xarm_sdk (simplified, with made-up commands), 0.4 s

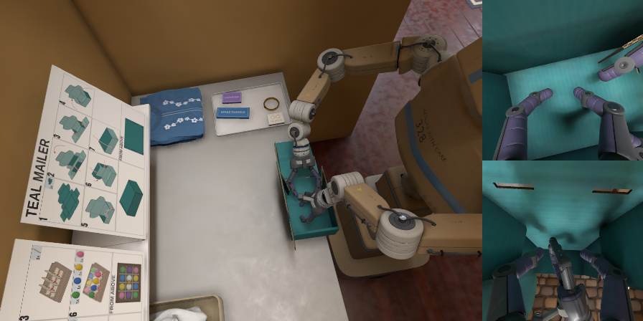R 438 -32 847, 2 77 -64, -100 2 0, 58, tips 0 -38 146, 0 37 147. L 463 31 819, 39 -9 -92, -21 -98 1, 33, tips 0 26 146, 0 -24 146. Base. Camera 648 360 1942, 1 -46 -89, -99 14 -9
right.set_servo_cartesian([438.1, -32.4, 847.3, -179.7, 50.1, -91.0])
right.set_gripper_position(393)
right.move_thumb(0.0, -38.1, 145.8)
right.move_index(0.0, 36.8, 146.6)
left.set_servo_cartesian([462.8, 30.9, 818.6, 179.3, -23.5, -11.9])
left.set_gripper_position(223)
left.move_thumb(0.0, 25.9, 145.7)
left.move_index(0.0, -23.8, 145.9)
base.move(0.0, 0.0, 0.0)

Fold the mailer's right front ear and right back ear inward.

right.set_servo_cartesian([439.6, -33.5, 845.5, -179.7, 50.1, -91.1])
right.set_gripper_position(401)
right.move_thumb(0.0, -38.6, 145.8)
right.move_index(0.0, 37.6, 146.6)
left.set_servo_cartesian([459.9, 34.0, 805.1, 178.6, -22.5, -11.5])
left.set_gripper_position(420)
left.move_thumb(0.0, 28.2, 146.7)
left.move_index(0.0, -50.6, 150.1)
base.move(0.0, -0.1, 0.0)
